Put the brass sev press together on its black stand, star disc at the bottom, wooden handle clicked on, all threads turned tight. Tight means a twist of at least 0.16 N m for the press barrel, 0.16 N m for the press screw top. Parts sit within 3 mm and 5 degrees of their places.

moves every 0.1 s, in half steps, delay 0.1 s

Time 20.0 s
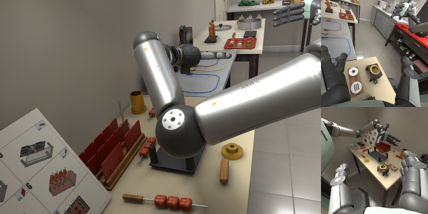C527 R615552490418517446445497583126t500425645i523574647m500574647r477574647e726580485 L533571469572533562569481430126t500576645i523398629m500426647r477398629e502568351

L527528527482508522500e488440546
L516528522483506525500e489436544
L507528517483504525500e494438539
L498528513482500527500e496436534
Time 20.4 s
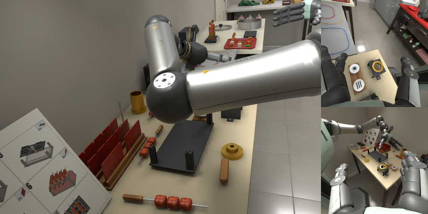C527 R615552490418517446445497583126t500425645i523574647m500574647r477574647e726580485 L537577475567552552568484429126t500576645i523398629m500426647r477398629e499555362

L492526507482500527500e499436533
L483524503485500526500e502436528
L478520500487498525500e503442521
L472516497488496523500e504444518
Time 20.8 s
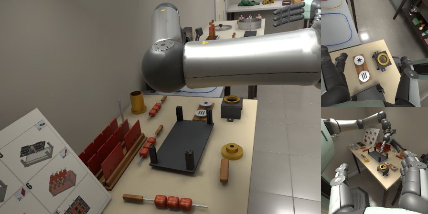C527 R615551490418517446445497583126t500425645i523574647m500574647r477574647e726580485 L535584477556570545571488430126t500576645i523398629m500426647r477398629e498542368

L469514495488496523500e504446515
L467510495489496521500e507452517
L468508493491496518500e507460513
L469504491492496516500e506464510
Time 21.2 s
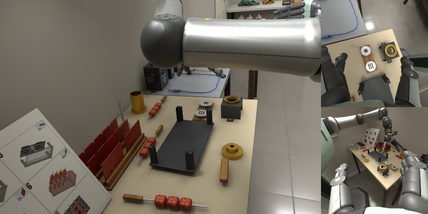C527 R615552490418517446445497583126t500425645i523574647m500574647r477574647e726580485 L527587476542581540574494433126t500576645i523398629m500426647r477398629e499530371

L472502493495496515500e505470507
L477502493496496512500e507472508
L483500494495498509500
L488498494497498505500
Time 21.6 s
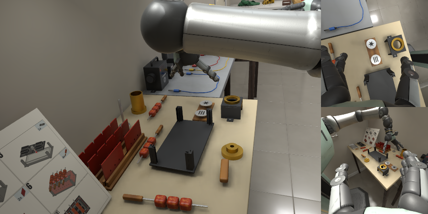C527 R615552490418517446445497583126t500425645i523574647m500574647r477574647e726580485 L521588475533586538577499436126t500576645i523398629m500426647r477398629e501523372

L494500495498498504500
hold
hold
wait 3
L500496496
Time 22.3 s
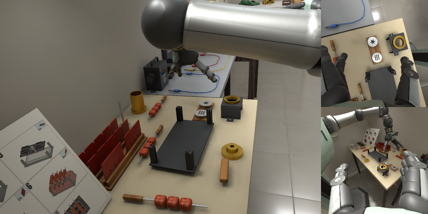C527 R615552490418517446445497583126t500425645i523574647m500574647r477574647e726580485 L520588475531588537577500436126t500576645i523398629m500426647r477398629e501522373

hold
hold
hold
L503506499t500498500m500503500
L504516504t500494500m500506500
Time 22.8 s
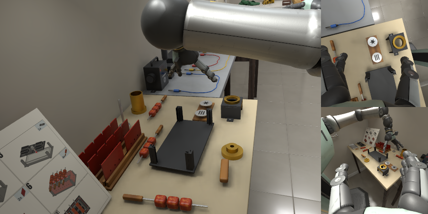C527 R615552490418517446445497583126t500425645i523574647m500574647r477574647e726580485 L520588475531588537577500436126t500576645i523398629m500426647r477398629e501522373

L510530512t500491500m500509500
L512542515t500489500m500510500
L515548519t500490500m500511500
L515548519t500492500m500511500
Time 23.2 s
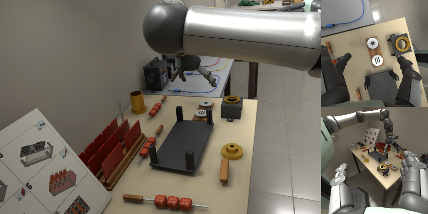C527 R615552490418517446445497583126t500425645i523574647m500574647r477574647e726580485 L522595478531588537577500436111t500566645i523398629m500437647r477398629e501525375

L515548519t500493500m500511500e506520528
L515548519t500494500m500511500
L515546519t500494499m500511500
L515548519t500493499m500511500
